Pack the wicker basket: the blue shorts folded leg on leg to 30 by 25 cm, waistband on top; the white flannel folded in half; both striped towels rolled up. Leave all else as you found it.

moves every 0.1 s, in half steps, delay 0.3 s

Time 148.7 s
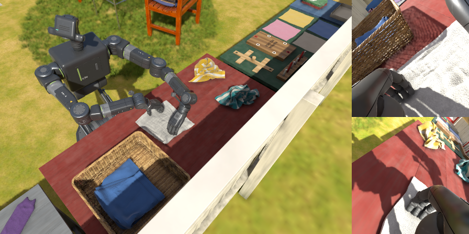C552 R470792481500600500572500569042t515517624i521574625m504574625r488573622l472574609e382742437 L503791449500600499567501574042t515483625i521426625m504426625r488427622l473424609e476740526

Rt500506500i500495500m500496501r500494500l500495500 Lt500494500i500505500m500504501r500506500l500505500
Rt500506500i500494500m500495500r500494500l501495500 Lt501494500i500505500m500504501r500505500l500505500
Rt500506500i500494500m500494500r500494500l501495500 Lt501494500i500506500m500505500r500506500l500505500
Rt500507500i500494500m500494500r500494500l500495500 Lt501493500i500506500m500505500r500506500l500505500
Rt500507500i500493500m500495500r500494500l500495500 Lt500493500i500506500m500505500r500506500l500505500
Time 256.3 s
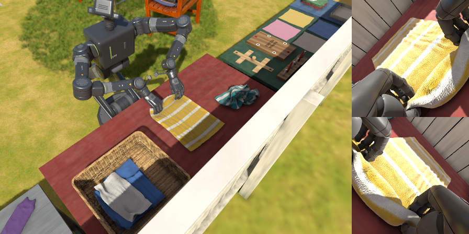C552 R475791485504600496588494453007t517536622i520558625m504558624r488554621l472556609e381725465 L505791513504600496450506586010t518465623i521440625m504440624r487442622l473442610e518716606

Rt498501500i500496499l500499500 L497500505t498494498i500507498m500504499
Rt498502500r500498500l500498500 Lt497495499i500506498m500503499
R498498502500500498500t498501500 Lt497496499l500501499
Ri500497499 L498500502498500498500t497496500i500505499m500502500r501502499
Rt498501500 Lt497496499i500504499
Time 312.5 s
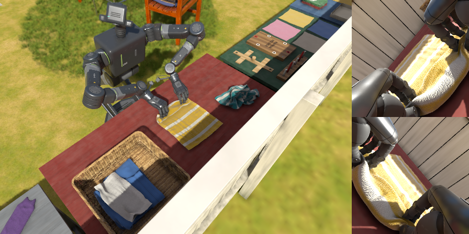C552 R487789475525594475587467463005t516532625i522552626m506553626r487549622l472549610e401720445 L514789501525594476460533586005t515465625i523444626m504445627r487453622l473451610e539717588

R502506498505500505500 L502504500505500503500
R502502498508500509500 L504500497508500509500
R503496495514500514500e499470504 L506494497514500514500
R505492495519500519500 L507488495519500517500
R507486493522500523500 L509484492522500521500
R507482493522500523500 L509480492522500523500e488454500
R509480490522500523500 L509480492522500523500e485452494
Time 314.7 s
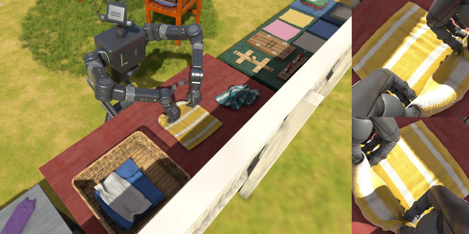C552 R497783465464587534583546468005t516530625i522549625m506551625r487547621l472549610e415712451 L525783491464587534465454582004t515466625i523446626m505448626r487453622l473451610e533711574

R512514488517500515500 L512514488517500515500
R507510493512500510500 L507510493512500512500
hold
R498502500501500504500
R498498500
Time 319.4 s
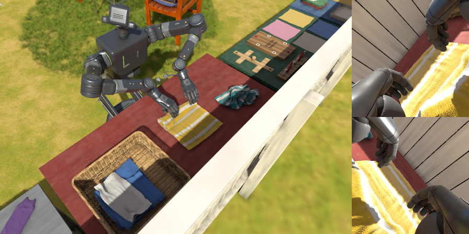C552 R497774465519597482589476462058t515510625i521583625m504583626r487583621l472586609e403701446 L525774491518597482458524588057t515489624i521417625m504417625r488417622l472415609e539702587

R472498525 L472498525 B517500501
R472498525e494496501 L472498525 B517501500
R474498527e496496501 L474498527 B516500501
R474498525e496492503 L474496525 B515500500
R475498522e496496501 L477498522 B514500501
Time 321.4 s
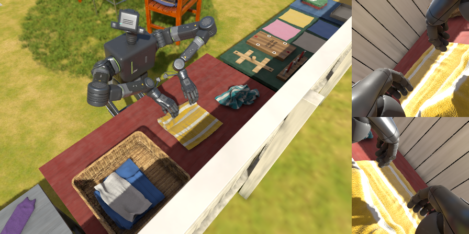C552 R497775465518597483589477462057t515511625i521582625m504582626r487583621l472584609e414701432 L525775491518597483458523588055t515489624i521418625m504418625r488417622l472415609e553702576

R496554503510500509500t500507499i500496499m500497499e515528495 L498552500510500509500t500488499i500506500m500503500
R500542500507502507500t500501500i500499500m500499500e516520497 L500542500507500507500t500499500i500501500m500501500e501516484
R500530502t500504500i500497500m500498500r500496500l500496500 L498530500t500503500
R500514502502500502500t500499500i500501500m499500500r500499500l500500501 L498514502
Rr500501500l500501500
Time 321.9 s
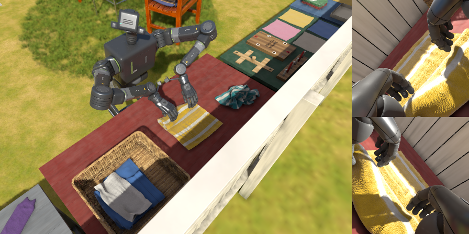C552 R496785466511599489591486460046t515516624i521577625m504577625r487577621l472579609e417706431 L524785492511599489457515589041t515480624i521425625m504423625r488423622l472421609e555707574

Ri500501500m500501500r500502500 Li500499500
Rt500499500
hold
Rt500504500i500496500m500495500r500495500l500494500 Lt500495500i500504500m500505500r500506500l500505500
hold
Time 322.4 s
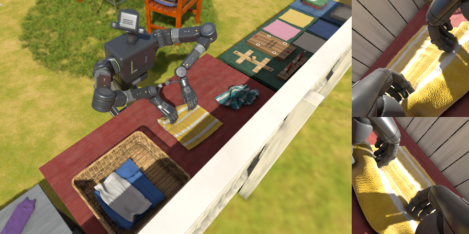C552 R496789466509599492591489460043t515518624i521576625m504576625r487577621l472579609e418708431 L524789492509599491457512589044t515482624i521423625m504424625r488423622l472421609e555709572

R498498500498500498500t500504500i500496500m500495500r500495500l500494500 Li500504500m500505500r500506500l500505500
Rt500504500i500496500m500495500r500495500l500494500 Lt500496500i500504500m500505500r500506500l500505500
Rt500504500i500496500m500495500r500495500l501495500 Li500504500m500505500r500506500l500505500
R498500502t500504500i500496500m500495500r500495500l501495500 L498500500498500498500t500496500i500504500m500505500r500506500l500505500
R498500502498500498500t500504500i500495500m500494500r500495500l500495500 Lt500496500i500504500m500505500r500506500l500505500
Rt500504500m500494500r500495500l500496500 Lt500496500i500505500m500505500r500506500l500505500
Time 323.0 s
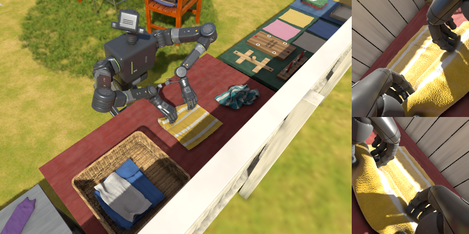C552 R496789466510599491591488460033t515523624i521571625m504570625r487569622l472570609e418708431 L524789492509599491456512589033t515477624i521428625m504430625r488432622l472429609e555709572

Rt499505500i500495500m500494499r500495500l500496500 L498500502500500498500t499495500i500505500m500506500r500506499l500506500
Rt499505500i500495500m500493499r500495500l500495500 Lt499494500i500506500m500506500r500506499l500506500
R498500500500500498500t499506500i500495500m500493499r500495500 Lt500493499i500506499m500507499r500506500l500506500
Rt500506500i500494500r500495500l500496500 L498500502498500498500t500492500i500507500m500507499r500505500l501506500
R498502500498500498500t500507500i500493500m500494500r500495500l500495500 Lt500497500i500507500m500508499r500505500l501506500
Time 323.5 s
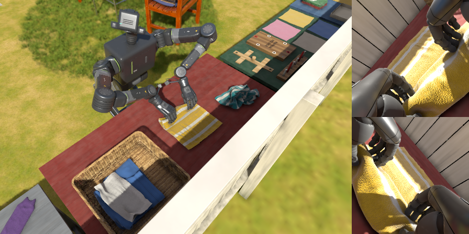C552 R496789466510599490591486460023t515527625i521565626m504564626r487562622l472563609e419709431 L524789492511599490457514589026t515475625i521432626m504436626r488440622l472437609e555709572

Rt499508499i500492499m500494499r500494500 Lt500498499i500507499r500506500l500506500
Rt499507499i500491499m501493499r500494500l500495500 Li500510499m500508499r500506500l500506500
Rt499505499i500495499m501497499 L500504502500500498500i500509499m500503498r500506499l500505500
R496502503498500498500t501519494i499488496m501493497r500496499l501497500 Li500509499r500504499
R496502503t502533487i498481492m501490495l501498500 Lt500487498i499507498m501505498r500500499l500499500
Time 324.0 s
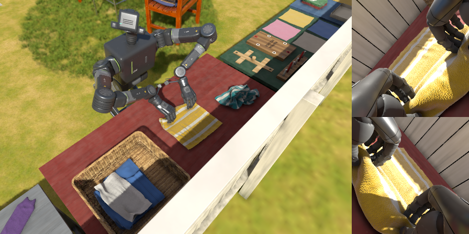C552 R496789466512599489591485460014t516531626i521561627m503559627r487554622l472556609e419709431 L524789492512599488457516589021t515475625i521438626m504442627r487448622l472447610e555709572

Rt504541480i498476489m501487494 L499504504500500500500t501473493i499513495m501509497
Rl500499500 Lt503462485i498520491m501512495
Lt503461483i499522490m501513494r500501500l500501500
Rr501497499 L500504502
Lm500513495r500502500
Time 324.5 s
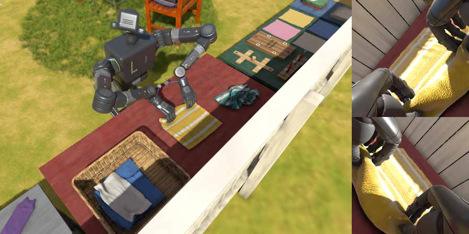C552 R496789466513598488590484461007t516536625i521559626m505557626r487552622l473552609e419710431 L524789492513598488457517589009t517468624i521443626m504445626r487451621l472449610e555710572

Rm500487494 Li503522490m500513494l500501500
Rl500499500 Lt503467484m501514494
Li502523490
Ri499476490
Lt500466484
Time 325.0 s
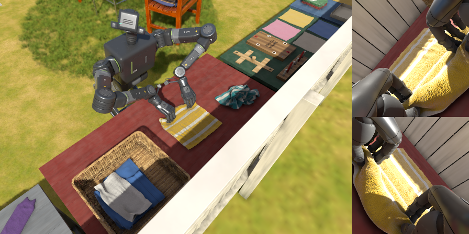C552 R496789466513598488591484461007t516536624i520559626m505557626r487552623l472551609e419710431 L524789492513598488457517589005t518465623i520443626m504447626r487452622l472450610e555710572

Li498523490
Rt503537481r500496499
R498496502503500504500 L498500502503500504500m499514493
R496488503507500507500 L497492505507500507500t500465483i497524489
R495476505512500512500r501497499 L495482507512500512500
R491468506517500515500 L491472508517500517500
R491466508519500519500i497476489 L491466508520500521500m498514493
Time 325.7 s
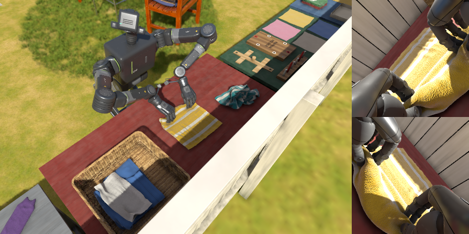C552 R496789466512599488591484460006t517536624i522558627m505556626r486551623l472550609e419709431 L524789492512598488457516589005t520465624i522444626m506447627r487452622l472451610e555710572

R493468507522500523500m500488494e490454516 L491466508522500523500m498514493
R495474507522500523500t503538481e496460515 L495474507522500523500e485462505
R495480507522500521500 L495480505522500521500
R495486505517500517500l500499500 L497486505517502517500i496523490
R497492505513500514500 L494490503512502512500
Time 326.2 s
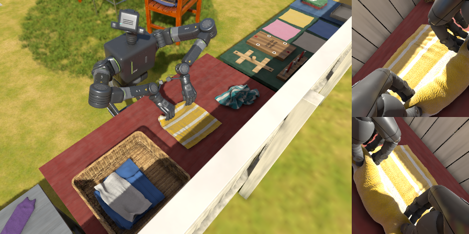C552 R494784468498600501591502460006t516536625i521558626m504555626r487550623l472550609e415701433 L522784494498600501456498590004t520466624i523445626m508448626r487452621l472451610e553702575

L496496503507500507500t500462482
R498498502503500504500 Lm497513493
hold
R498498500 Li496523489m499514493
Lt500461481i496524489
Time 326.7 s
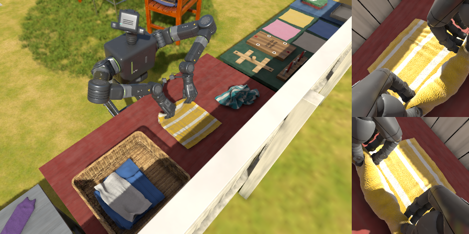C552 R493781469485598514590519461005t516536625i521558626m503554626r487550622l472550609e415697434 L521781495486598514458481589004t520467625i523447626m508449626r487452621l472451610e552698575

hold
hold
R498498502
hold
hold
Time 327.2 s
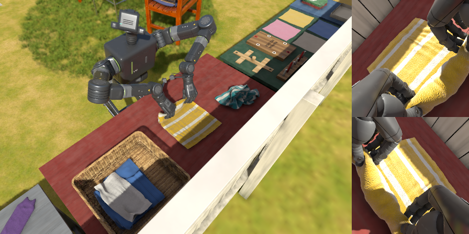C552 R493781469485598514590520461005t516536625i521558626m503554626r487550622l472549609e415697434 L521781495486598514457481588003t520467625i523446627m505452626r487452621l472451610e552698575

R498498502
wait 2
R502500500505502503500 L502500500503500504500
R505502495507502507500 L506502497508500509500
R509506490512500512500 L509504492513500514500
R512508488517500517500 L512506488517500517500
R514508486519500519500 L515508483519500519500
R517508483520500521500 L517510483522500521500
R517508483520500521500e530522499 L517508483522500521500
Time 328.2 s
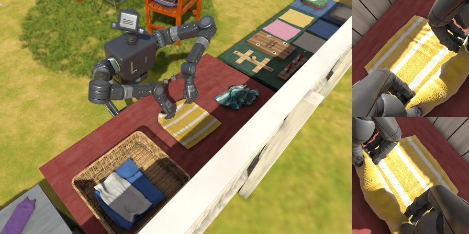C552 R493781469481597518589525461005t516536625i521557626m503554625r487550622l472549609e416698434 L522781494481596518458475588003t520467625i523446627m505452626r487452621l472451610e552699574

R517508483522500521500 L517508483522500521500
R517508483522500521500 L517508483520500521500
R517510483522500521500 L515510483520500521500
R518512485520500521500 L515512483520500521500
R516512487519500519500 L514514486519500519500e493532457
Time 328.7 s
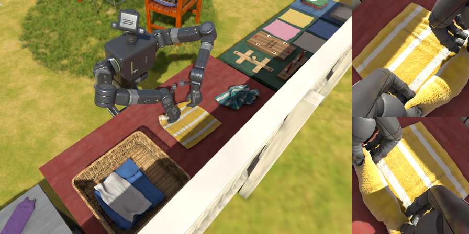C552 R497783465465588533583545467005t516535625i521557626m503554625r487549622l472549609e422704433 L525783491465588534464454582003t520467625i523446627m505452626r487452621l472451610e553705568

R511512490515500516500 L512512490515500516500
R507508493510500511500 L507508493510500511500
R504504497505500505500 L502502498505500505500
L500500500502500502500
R498498500
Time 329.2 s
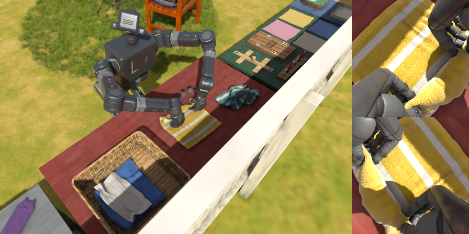C552 R501786462452574547574563476005t516535625i521557626m503553625r487549622l472549609e430712433 L529786487452575546473437573003t520467625i523447626m505452626r487452621l472451610e552713559

hold
hold
hold
R502494498498500498500t503538481i499478491l500501500 L502492500500500498500t500461482
R503486495495500497500t502526489i499488495m501499498r499507501l498507501 L504486497497500496500t498473489i497513494m499502497r500493501l498493501
R507476493490500491500t499500498i501506499m501513500r499517501l498517502 L507476493490500491500t496498498i499492500m499484500r499482502l498484501
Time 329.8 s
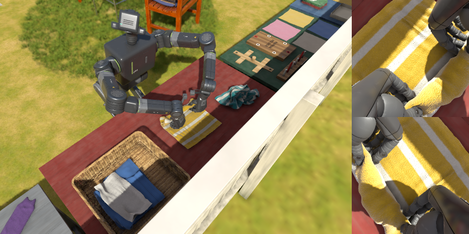C552 R501787462450572548573565478005t516535625i521557626m503553625r487549622l472549609e432714434 L529787487450572548475435572003t520467625i523447626m505452626r487452621l472451610e552715558

R507470493486500486500t499483500i502515500m501521501r500526500l499524501e490470504 L507472493486500486500t495516500i499479499m499470502r500473501l500473500
R505468495483500481500t499479499i501518499m500518500r501519499l502523499 L507466495481500481500t495520500i500480499m501476500r500482500
R504468497478500477500t499480499i501518499m500514500r501509499 L504466497478500477500t496520499i500481497m501485498r501492498l502487499
R500468502476500478500t500492500i500508500m500506500r501506499 L500468500476500476500t499507499i500492499m500495498r501494499l502494499
R496468503476500478500t500499500i500501500 L496470503478500475500t500501500i500499500m500498500l501497499e497458529
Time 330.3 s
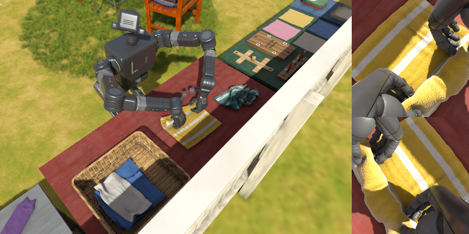C552 R503783460455579543577558473027t515527625i521568626m504569625r487570623l470570611e430711434 L531783485455578543471442576028t516474625i521432626m503430627r487431623l470429611e552712559

R493470505476500476500r500503500 L495470507478500475500t501498501e493454530
R491472508478500475500 L493470507476500476500
R489476510478500475500t500501500 L491476510476500476500
R491478510476500476500 L491478508476500476500t500499500
R489486510476500476500e479470510 L489486510478500475500
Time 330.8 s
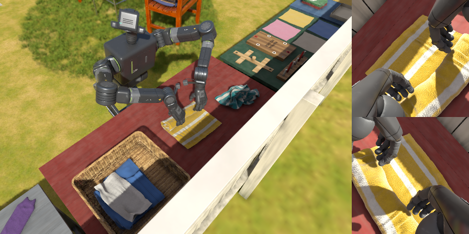C552 R503776459472592526586536464048t515515624i521578625m504578625r488578622l472580609e423701435 L532776485473592527461464585049t515485625i521422625m504422625r488422622l472420609e551702566

R488492512476500478500e483474509 L488492512478500477500
R486496514478500477500e485480507 L484496515476500478500
R485498517476500478500 L485498519476500476500
R481500519476500476500 L481500519476500476500
R477502522476500476500 L477502522478500475500
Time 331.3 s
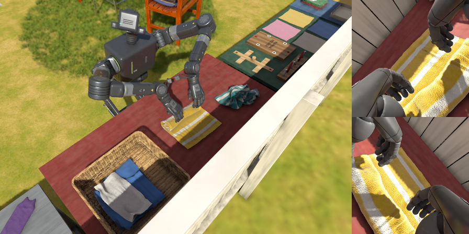C552 R502773461491599508591511460047t515516624i521578625m504578625r488578622l472580609e416694436 L530773486492599508456489589047t515484625i521422625m504422625r488422622l472420609e550695573

R476504524478500477500 L475504522478500477500
R478504524480500479500 L475502522478500479500e506514497
R481504519483500483500 L481502519481500483500
R486502514488500488500 L484502515488500488500
R491500510493500493500
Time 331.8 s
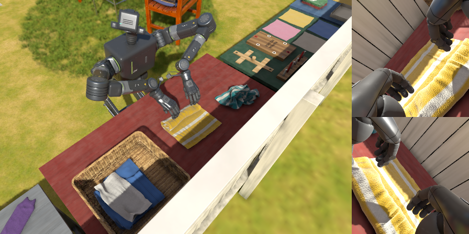C552 R497774465511599489591486460047t515516624i521578625m504578625r488578622l472580609e414694435 L526774490512599489457515589047t515484625i521422625m504422625r488422622l472420609e551695576

L496500503497500496500
hold
hold
hold
R505504495502500502500 L507502495502500502500
